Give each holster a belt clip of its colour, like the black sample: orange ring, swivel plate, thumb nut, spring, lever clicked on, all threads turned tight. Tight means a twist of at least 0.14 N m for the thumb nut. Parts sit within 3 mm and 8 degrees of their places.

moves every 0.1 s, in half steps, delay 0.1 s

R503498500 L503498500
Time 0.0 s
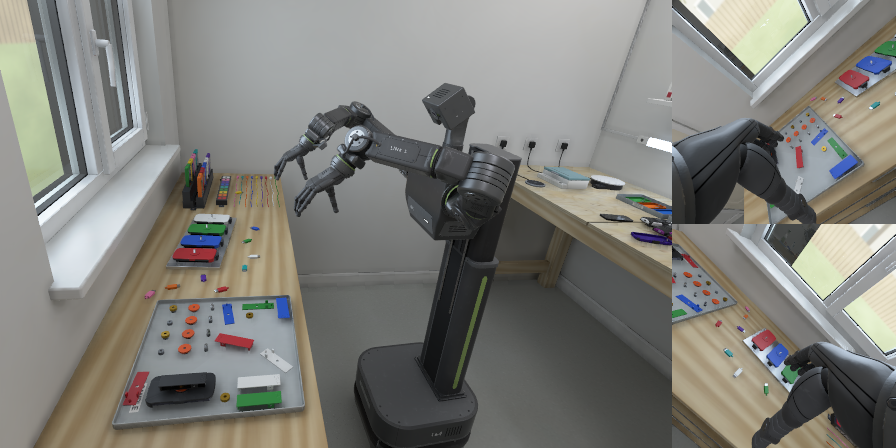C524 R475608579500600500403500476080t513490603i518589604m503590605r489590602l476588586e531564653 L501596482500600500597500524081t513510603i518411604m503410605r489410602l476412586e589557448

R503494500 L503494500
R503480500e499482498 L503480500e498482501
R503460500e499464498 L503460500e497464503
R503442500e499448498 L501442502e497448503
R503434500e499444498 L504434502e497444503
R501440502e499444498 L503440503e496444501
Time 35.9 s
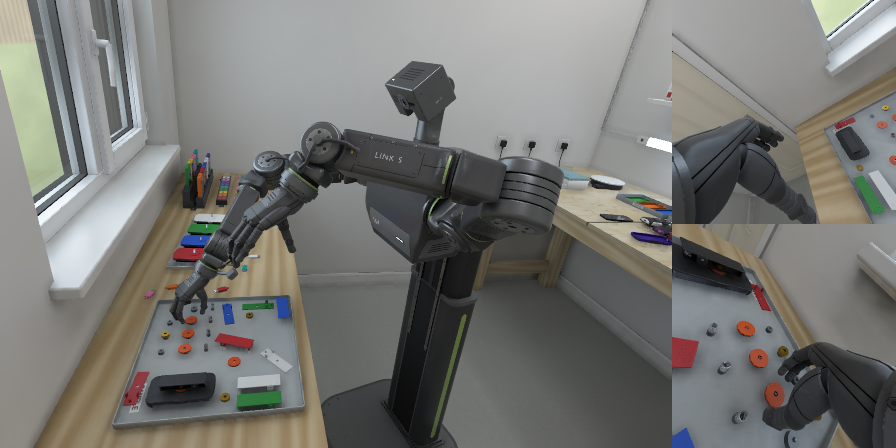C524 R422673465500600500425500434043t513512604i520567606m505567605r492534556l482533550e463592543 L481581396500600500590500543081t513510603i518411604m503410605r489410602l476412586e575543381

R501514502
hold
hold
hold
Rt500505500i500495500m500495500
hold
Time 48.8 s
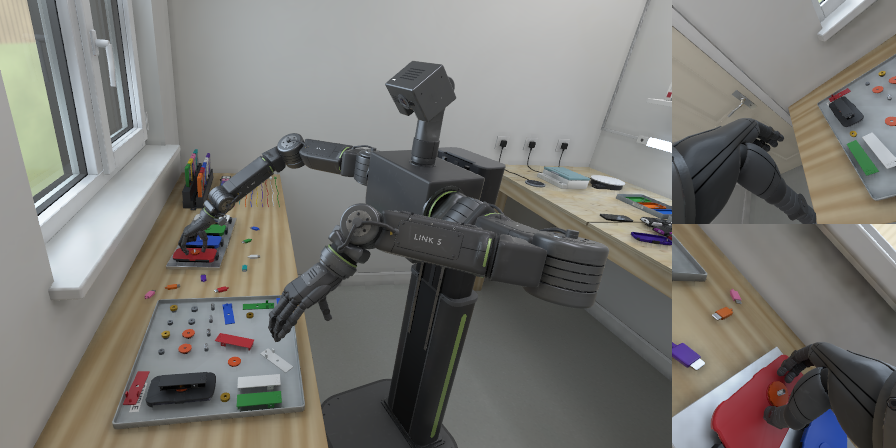C524 R398669546500600500406500466039t512513604i520565605m505565605r492534555l482533550e476586585 L499610388500600500590500543081t513510603i518411604m503410605r489410602l476412586e592565371

hold
hold
R503484495t500498500i499502500m500502500
R507468486500498500500
R515446459500496500500
R524434427500492500500
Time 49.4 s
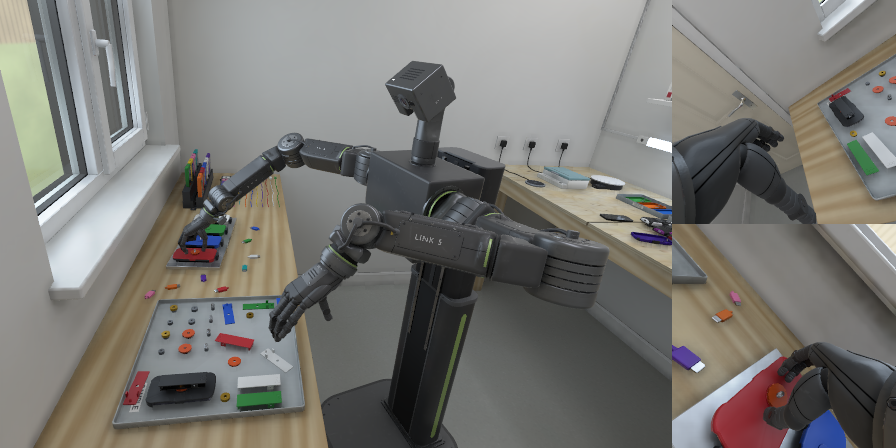C524 R398667545500600500406500466042t512512604i520567605m505567605r492534555l482533550e476585585 L500610388500600500590500543081t513510603i518411604m503410605r489410602l476412586e592565371

R534436392500488500500
R540448368500486500500
R544466355500484500500e467480446
R547482349500482500500
R549492348500482500500
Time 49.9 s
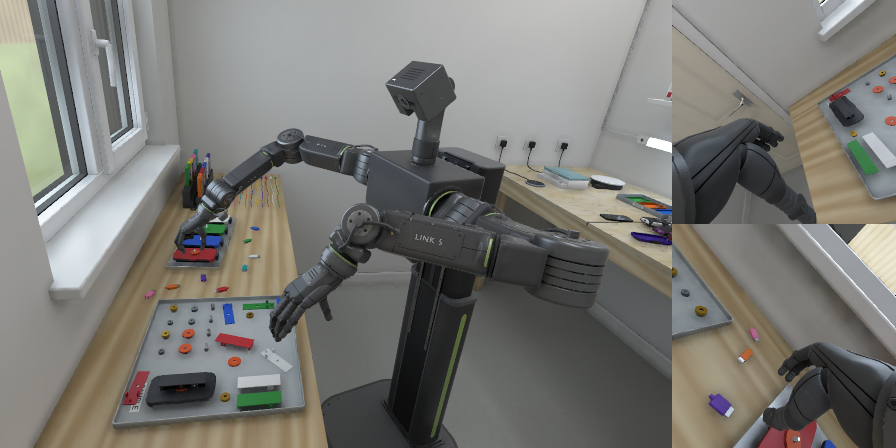C524 R404656524500600500409500459043t512512604i520567605m505567605r492534555l482533550e474581582 L500610388500600500590500543081t513510603i518411604m503410605r489410602l476412586e592565371

R549496348500482500500
R549498348497484500500
R549498348497484500500
R547502349499484498500
R547504349500482500500e475502387
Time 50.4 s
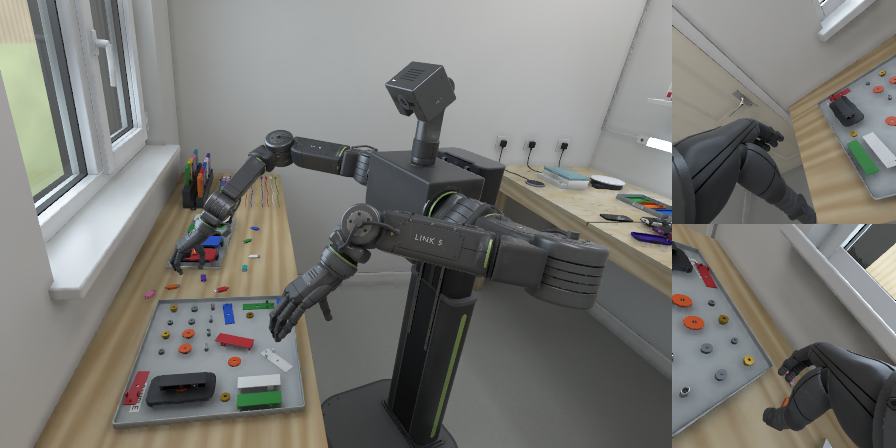C524 R413655492500600500415500448043t512512604i520567605m505567605r492534555l482533550e466581565 L500610388500600500590500543081t513510603i518411604m503410605r489410602l476412586e592565371

R547514349500482500500
R546522353498484501500
R543538369498486501500
R536550391498488501500
R526550428
